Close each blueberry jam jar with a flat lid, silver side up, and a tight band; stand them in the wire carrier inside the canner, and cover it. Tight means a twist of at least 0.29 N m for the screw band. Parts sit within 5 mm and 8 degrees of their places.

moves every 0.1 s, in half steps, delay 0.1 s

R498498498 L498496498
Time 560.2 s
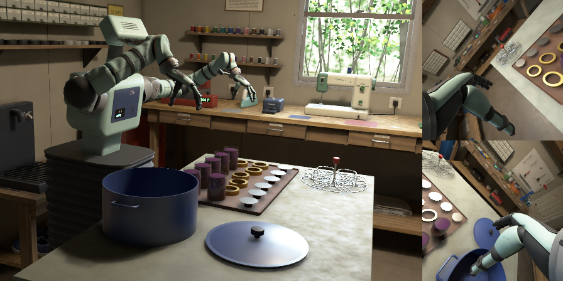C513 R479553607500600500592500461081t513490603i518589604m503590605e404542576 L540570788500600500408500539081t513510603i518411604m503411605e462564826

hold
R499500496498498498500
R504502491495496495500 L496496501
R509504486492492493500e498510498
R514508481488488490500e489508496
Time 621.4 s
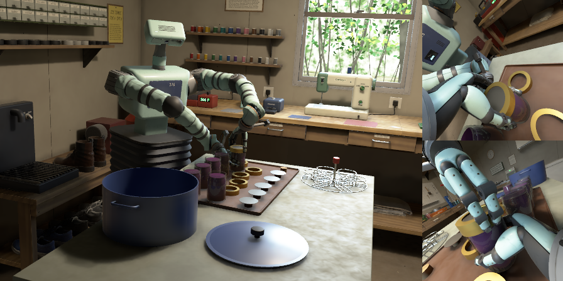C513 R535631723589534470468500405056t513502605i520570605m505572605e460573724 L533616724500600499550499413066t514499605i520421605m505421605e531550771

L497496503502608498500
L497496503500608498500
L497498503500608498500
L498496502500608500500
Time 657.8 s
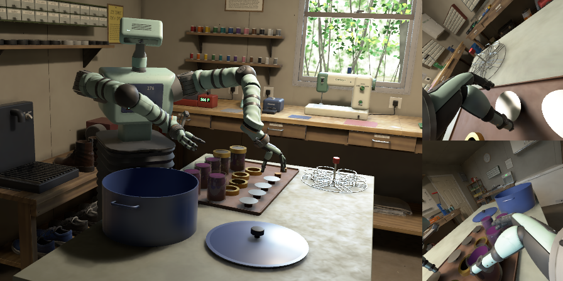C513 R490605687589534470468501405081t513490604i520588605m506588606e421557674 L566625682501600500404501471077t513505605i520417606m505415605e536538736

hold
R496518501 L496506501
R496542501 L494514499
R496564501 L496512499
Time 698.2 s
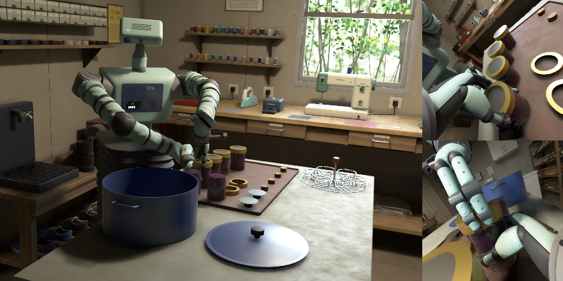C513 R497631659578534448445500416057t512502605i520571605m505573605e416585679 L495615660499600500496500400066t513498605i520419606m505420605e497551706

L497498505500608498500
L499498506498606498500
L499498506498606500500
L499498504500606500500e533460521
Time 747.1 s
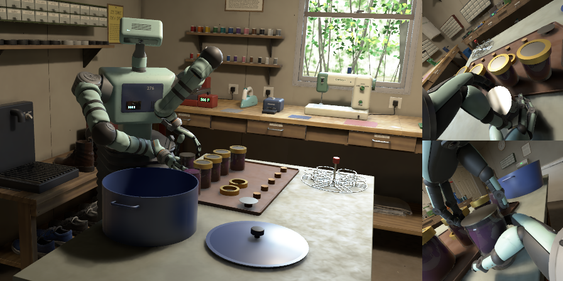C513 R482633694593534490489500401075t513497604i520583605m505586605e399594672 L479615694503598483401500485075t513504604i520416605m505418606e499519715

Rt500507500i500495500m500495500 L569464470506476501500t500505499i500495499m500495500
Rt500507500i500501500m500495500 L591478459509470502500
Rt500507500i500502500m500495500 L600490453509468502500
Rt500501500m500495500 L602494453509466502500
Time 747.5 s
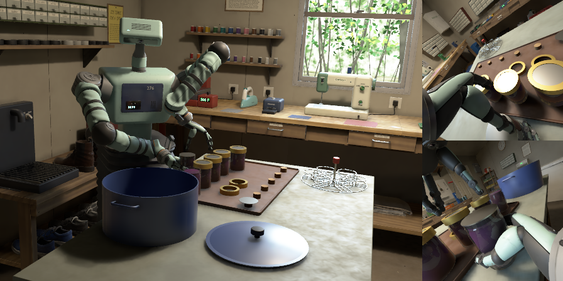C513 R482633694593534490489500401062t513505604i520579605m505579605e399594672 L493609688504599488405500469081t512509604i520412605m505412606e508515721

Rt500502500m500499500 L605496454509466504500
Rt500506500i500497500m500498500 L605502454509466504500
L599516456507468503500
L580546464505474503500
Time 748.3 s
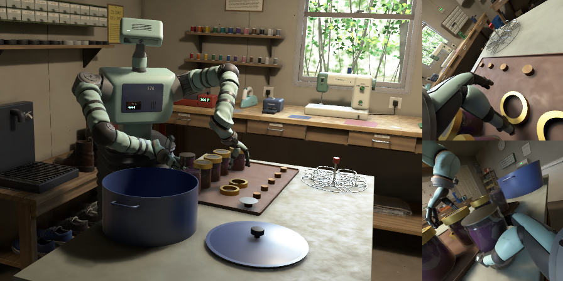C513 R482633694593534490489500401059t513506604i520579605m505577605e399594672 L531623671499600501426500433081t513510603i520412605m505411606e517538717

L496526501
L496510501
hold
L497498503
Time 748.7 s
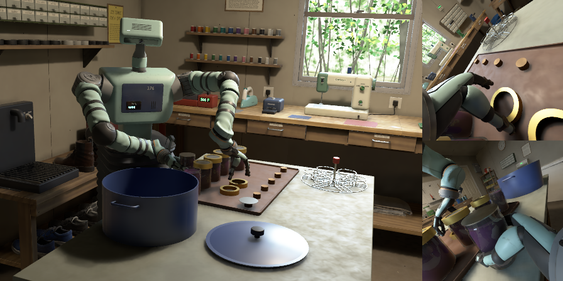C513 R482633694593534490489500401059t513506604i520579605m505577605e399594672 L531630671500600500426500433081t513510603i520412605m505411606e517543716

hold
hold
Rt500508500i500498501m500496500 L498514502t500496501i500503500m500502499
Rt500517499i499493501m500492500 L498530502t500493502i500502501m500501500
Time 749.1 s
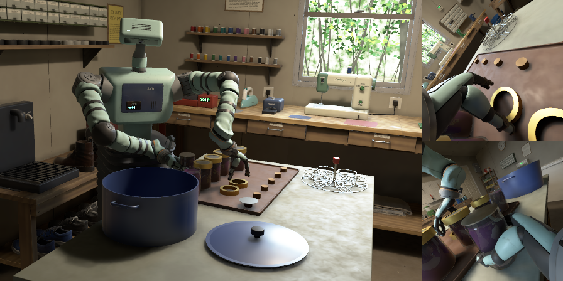C513 R482633694593534490489500401059t513506604i520579605m505577605e399594672 L531631671500600500426500433081t513510603i520412605m505411606e517543716

Rt501526496i499488501m500487499 L498528500t500485503i500505501m500505500
Rt501529495i499486501m500486498 L498520500t500496500i500501499
Rt501530494i499487500m500485498 L497510503t500498499i500500499m500504500
Lt500504499i500495499m500504500
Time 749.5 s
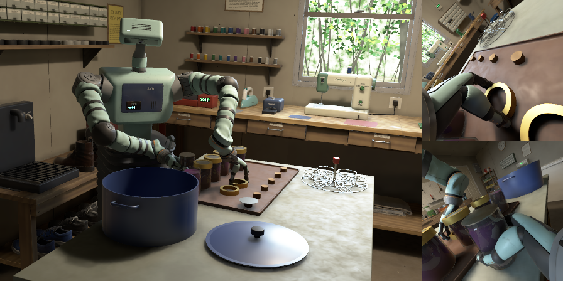C513 R482633694593534490489500401056t513508604i520577605m505576605e399594672 L531637671500600500426500433073t512502605i520417606m505415606e516548715

Lm500504500
Lm500504500
Lm500505500
Lm500505500
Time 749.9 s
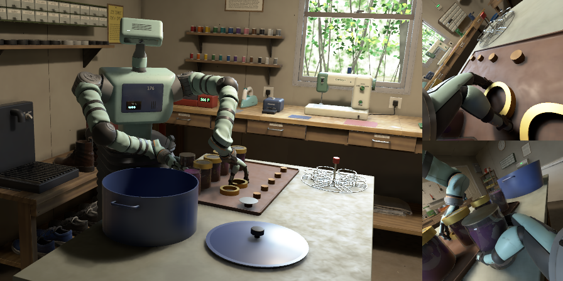C513 R482633694593534490489500401055t513508604i520576605m505576605e399594672 L531637671500600500425500433077t512506604i520414605m505419605e516549715

Lm500505500
Lm500505500
Lt500492502i500502501m500503500
Lt501480502i500507502m500507499
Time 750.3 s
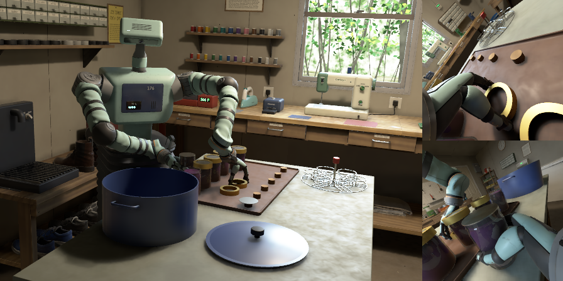C513 R482633694593534490489500401055t513508604i520576605m505576605e399594672 L531637671500600500425500433075t512506604i520414605m505424605e516549715

Lt501469501i499512503m500512499
L498494502i499512502m500515498
L498474502m500517498
L500448502
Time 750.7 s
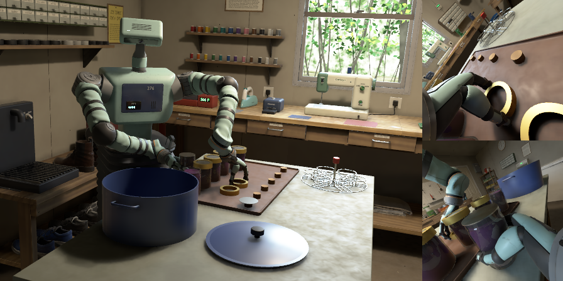C513 R482633694593534490489500401055t513508604i520576605m505576605e399594672 L531636671500600500425500433066t513499606i520419607m505422606e516549715

L498420500
L494398501502498500500
L487388507502482500500
L476392511500464500500
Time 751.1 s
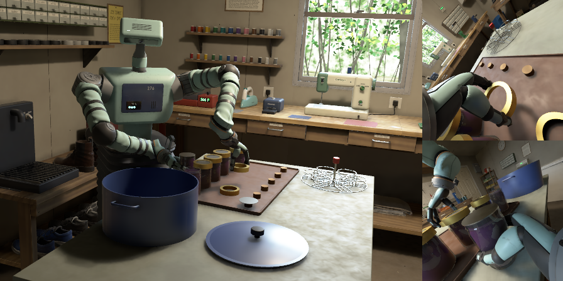C513 R482633694593534490489500401055t513508604i520576605m505576605e399594672 L530618671500600500427500431066t513500606i520419607m505422606e517536718

L461428517500446500500
L451464521502434502500
L450486523502428502500t499476499
L450496523502426500500
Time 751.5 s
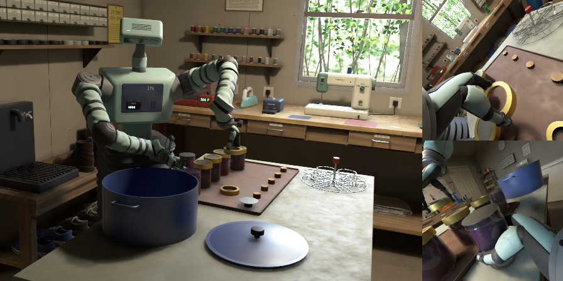C513 R482633694593534490489500401055t513508604i520576605m505576605e399594672 L522605675500600499463499407066t513500606i520419607m505422606e515528719

L448498524502424500500
L448498524500424502500
L448498526500426502500
L450498525500426502500
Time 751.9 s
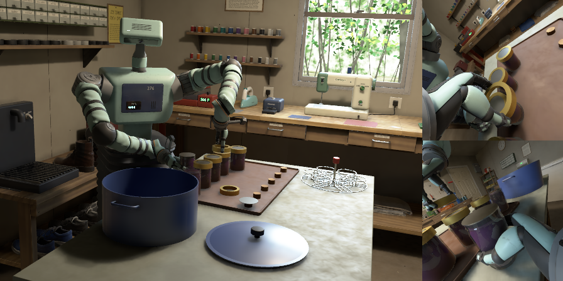C513 R482633694593534490489500401055t513508604i520576605m505576605e399594672 L511605680501600500519499402066t512500605i520420607m505422606e519531721

L450498525500424502500
L448498526500424502500
Rt500529494i500489501m499485498 L448498524500424502500
L448498524500426502500
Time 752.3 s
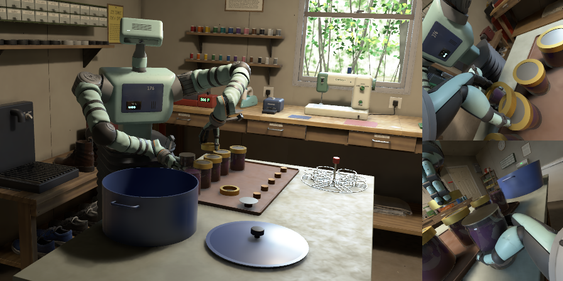C513 R482633694593534490489500401055t513508604i520576605m505576605e399594672 L500605685501600500569499428066t512500605i520420607m505422606e529534730

L448498524500424502500
L448498524500424502500
Re500498500 L450498523498424502500e528492551
L450498523498426502500
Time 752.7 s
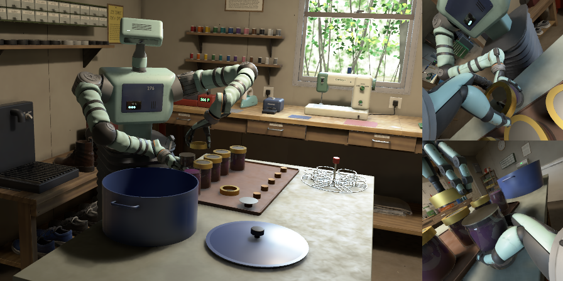C513 R482633694594534490489500401055t513508604i520577605m505576605e399594672 L489605690501600500597499477066t512500605i520420607m505422606e538535741

L453504521500434502500
L461510517500444502500
L472518512498462502500
L483522508498480502500
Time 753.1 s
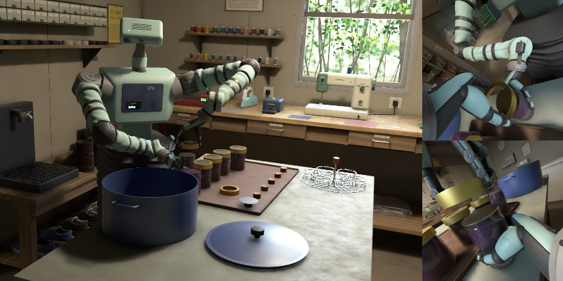C513 R482633694594534490489501401055t513508604i520577605m505576605e399594672 L480607694501600501597499523066t512500605i520420607m505422606e541531749

L491512504
L496502501500498502500
hold
hold
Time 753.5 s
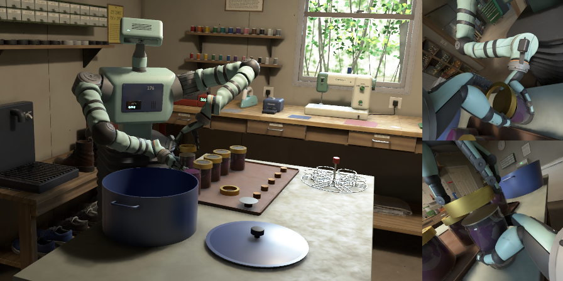C513 R482633694594534490489501401055t513508604i520577605m505576605e399594672 L479610694500600501596500528066t512500605i520420607m505422606e541531749

hold
L496512499
L497524497
L497522497
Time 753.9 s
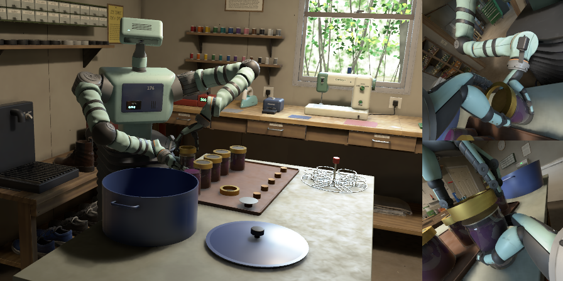C513 R482633694594534490489500401055t513508604i520577605m505576605e399594672 L479612694499600501596500528066t512500605i520420607m505422606e541532748

L498516500
L498512502
L496508501498504498500
L496504501498528498500
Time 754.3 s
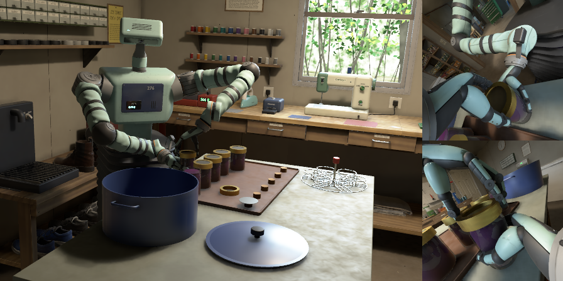C513 R482633694594534490489501401055t513508604i520577605m505576605e399594672 L479616693499600500596500528066t512500605i520420607m505422606e541535746

L498500500500554500500
L498500500502580500500
L496500501500600498500
L496500501500606498500
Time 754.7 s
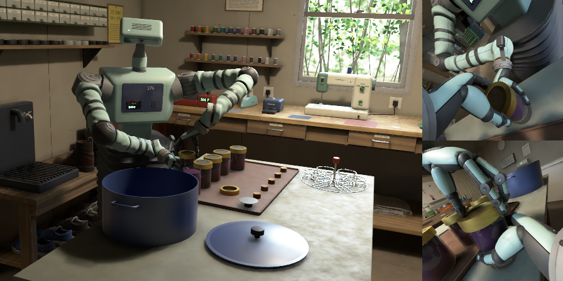C513 R482633694593534490489501401055t513508604i520577605m505576605e399594672 L479616693499600500598501480066t512500605i520419607m505422605e539540741

L497500503500608498500
L497500503500608498500e428484426
L497500503500608498500
L497500503499608496500
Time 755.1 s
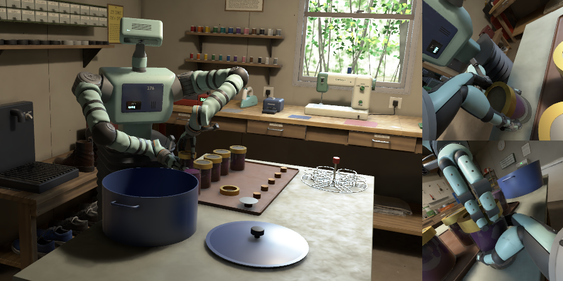C513 R482633694593534490489501401055t513508604i520577605m505576605e399594672 L479617694499600500552500414067t512500605i519419607m505423605e527539726

L498500502499608496500
L498500502500608498500
L499500504500608498500
L501500504498608498500
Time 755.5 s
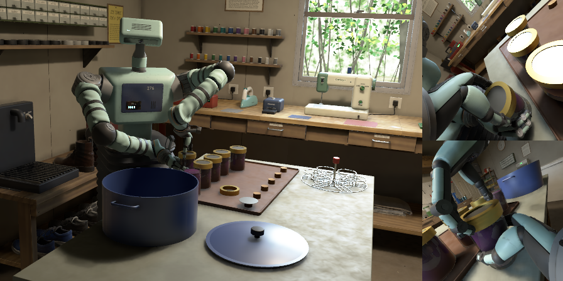C513 R482633694594534490489501401055t513508604i520577605m505576605e399594672 L478617694499600500472500404067t512500605i520419607m505423605e512533715

L500500502498608498500
L500500502500608498500
L500500502500608498500
L502500500498608500500
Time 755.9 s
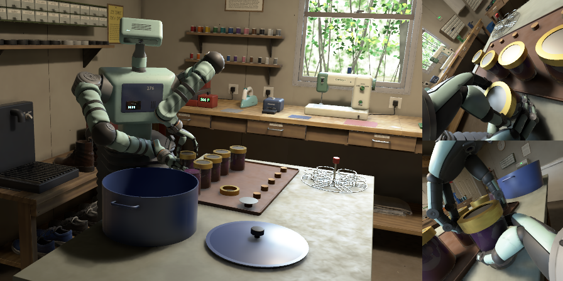C513 R482633694594534490489500401055t513508604i520577605m505576605e399594672 L479617694500600500410501456067t512500605i520420607m505423605e501524713

L502500500498608500500
L502500502500608500500
L500500502500604500500t501481501i500506501m501512499
L500500500500588500500t500494501i500502500m500504500
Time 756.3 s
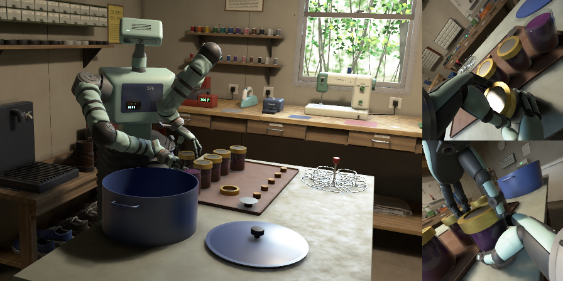C513 R482633694594534490489501401055t513509604i520577605m505576605e399594672 L479617694501600500407501536067t511500605i520420607m505423605e498515716

L500500502500568502500t500501500i500499500m500499500
L498498502500538502500i500498500m500498500
L498498502500512500500t500501500i500498500m500498500
Lt499501500m500498500
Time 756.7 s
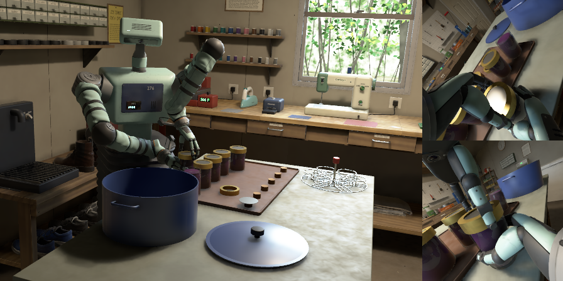C513 R482633694594534490489501401055t513509604i520577605m505576605e399594672 L479617694500600500429500571072t512503605i520417606m505421605e500511720

Lt500505499i500499500m500493500
Lt500507499i500497499m500490500
L498496502500496500500t501506499i500495499m501492500
L498484502500474500500i500494498
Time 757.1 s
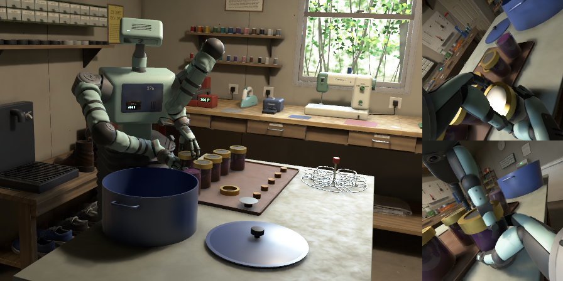C513 R482633694594534490489501401055t513509604i520577605m505576605e399594672 L479617694500600500429500570081t512509604i520415606m505413606e500511720

L500472500500446500500
L498478500500420500500i500498500
L498490500500402500500
L498498500500394500500i500501500
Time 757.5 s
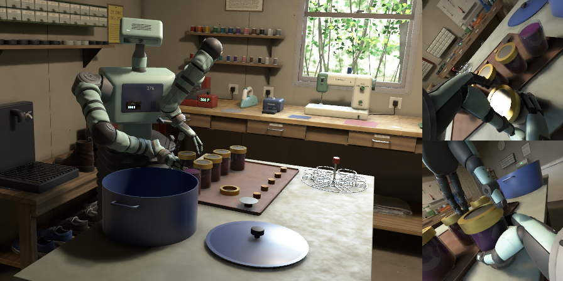C513 R482633694594534490489501401055t513509604i520577605m505576605e399594672 L479613694500600499404500529081t512510603i520411604m506411605e498511719

L498498500500394500500
L498498502502394500500
L498498502502394500500
L498498502500396500500
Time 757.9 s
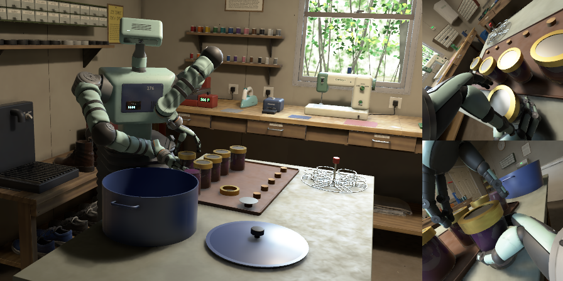C513 R482633694594534490489501401055t513508604i520577605m505576605e399594672 L479614694500600500414500448081t512510603i520411604m506411605e499519715

L498498502500396500500
L500498502500396500500
L500498502500396500500
L500498502498396500500
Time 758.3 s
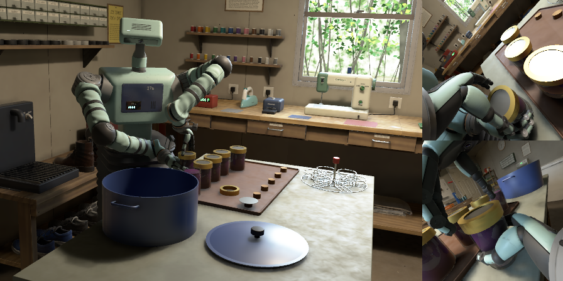C513 R482633694594534490489501401055t513508604i520577605m505576605e399594672 L479613694501600500480500402081t512510603i520411604m506411605e509528715

L500500500498394500500
L500500502500394502500e570524548
L500498502500396502500
L498498502498396500500
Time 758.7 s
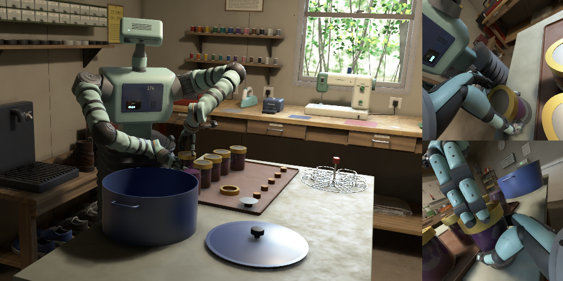C513 R482633694594534490489501401055t513508604i520577605m505576605e399594672 L479614694500600501558501419081t512510603i520411604m506411605e524535723

L498498502498394500500
L498498502498394500500
L498498502498396500500
L498496502498412500500
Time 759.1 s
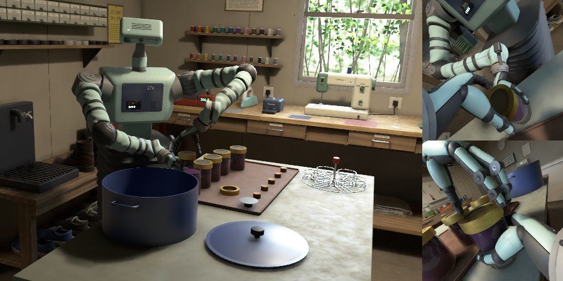C513 R482633694594534490489501401055t513509604i520577605m505576605e399594672 L479614694501600501599499487081t512510603i520411604m506411605e537536738

L497496503496434501500
L495496503498464500500e501482514
hold
L498496500498500500500
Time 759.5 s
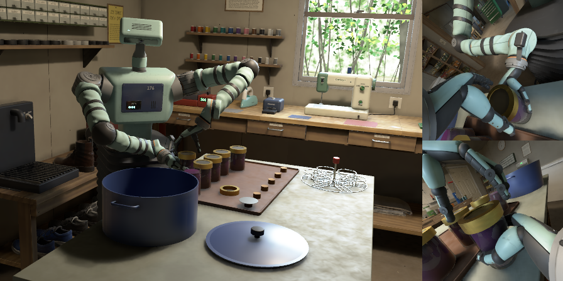C513 R482633694594534490489501401055t513509604i520577605m505576605e399594672 L479614694500600501596500529081t512510603i520411604m506411605e540531746

hold
hold
hold
hold
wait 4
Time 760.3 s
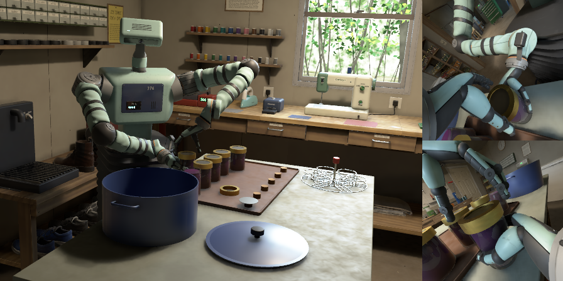C513 R482633694594534490489501401055t513509604i520577605m505576605e399594672 L479614694500600500596500528081t512510603i520411604m506411605e540531747

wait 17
L496506501t500496501i500502501m500501500
L496514501t500491501i500509501m500505499
L497514503t500491501m500505500
L497510503m500505500
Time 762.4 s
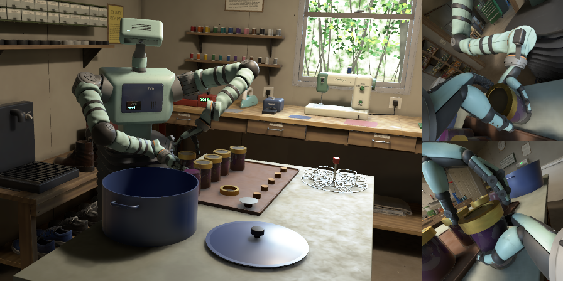C513 R482633694594534490489501401055t513509604i520577605m505576605e399594672 L479616694500600500596500528077t513505604i520417605m505414605e540532746

Lt500495500i500505500m500506500
Lt500499500i501500500
Lm500505500
Lt500498500i500502500m500501500
Lt500486501i499508501m500505500
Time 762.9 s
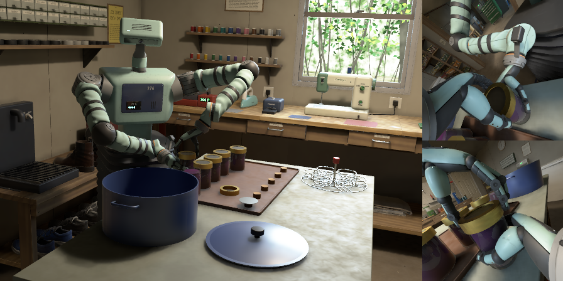C513 R482633694594534490489501401055t513509604i520577605m505576605e399594672 L479617694500600500596500528070t513502604i520419605m505420605e540533745

L498498500500504500500t501475500i499513501m500510500
L498498500500528500500t502468498i499516501m500514499
L498498500500554500500
L498500500500580500500t501469497i499516500m500514499
